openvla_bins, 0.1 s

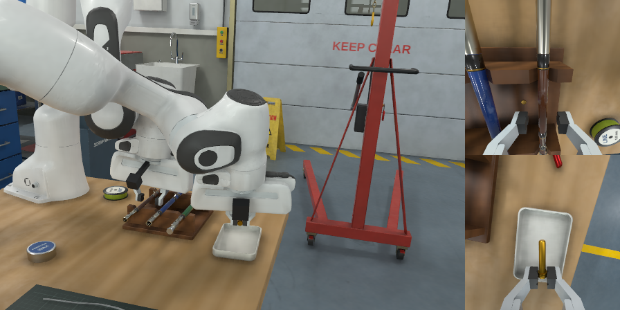R 16 135 861, -3 83 55, 100 5 -3, 11. L -201 104 997, -13 97 22, -96 -18 20, 36. Camera 1241, 4 -96 -28

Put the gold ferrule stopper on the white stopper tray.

127 134 129 128 128 128 0 129 125 127 128 128 128 114
